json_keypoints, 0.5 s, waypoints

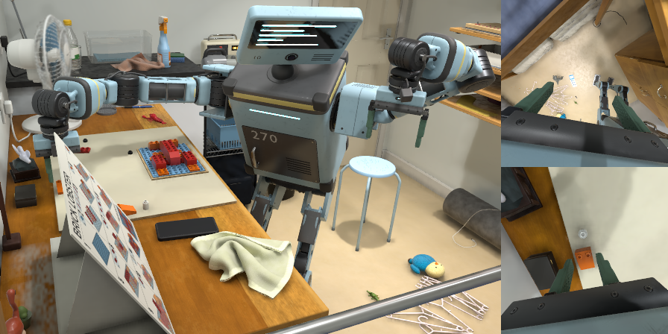R 641 -435 48, 0 0 -100, -76 65 0, 42. L 333 384 227, 0 0 -100, 0 -100 0, 110. Base. Camera 1498 499 645, -83 -36 -42, -41 91 5
{"right": {"points": [640.6, -435.3, 168.4, 664.3, -455.7, 48.5, 617.0, -415.1, 48.4]}, "left": {"points": [333.1, 384.4, 346.7, 333.2, 319.4, 226.7, 333.2, 449.4, 226.6]}, "base": [0.0, 0.0, 0.000]}

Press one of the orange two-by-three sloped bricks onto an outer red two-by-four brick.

{"right": {"points": [641.3, -434.3, 148.4, 665.0, -454.8, 28.4, 617.6, -414.1, 28.4]}, "left": {"points": [333.0, 384.3, 346.7, 333.1, 319.3, 226.7, 333.1, 449.3, 226.7]}, "base": [0.2, 0.2, 0.000]}
